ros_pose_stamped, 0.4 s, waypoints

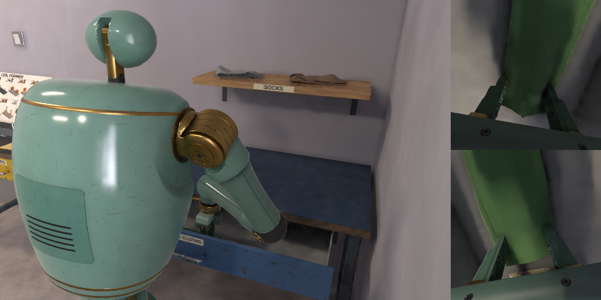R 366 -103 661, 0 5 -100, 100 2 0, 51. L 365 76 660, 0 -6 -100, -100 -1 0, 51. Base. Camera -543 -535 1390, 86 35 -36, 38 -92 2
right_pose: {position: {x: 0.3663, y: -0.1028, z: 0.6614}, orientation: {x: -0.701, y: -0.713, z: -0.018, w: 0.018}}
right_gripper: {position: 0.0510}
left_pose: {position: {x: 0.3650, y: 0.0757, z: 0.6600}, orientation: {x: 0.710, y: -0.704, z: 0.018, w: 0.021}}
left_gripper: {position: 0.0512}
base: {forward: 0.0000, left: 0.0000, turn_left: 0.000}

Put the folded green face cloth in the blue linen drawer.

right_pose: {position: {x: 0.3665, y: -0.1028, z: 0.6723}, orientation: {x: -0.701, y: -0.712, z: -0.018, w: 0.018}}
right_gripper: {position: 0.0513}
left_pose: {position: {x: 0.3655, y: 0.0752, z: 0.6714}, orientation: {x: 0.710, y: -0.704, z: 0.018, w: 0.020}}
left_gripper: {position: 0.0514}
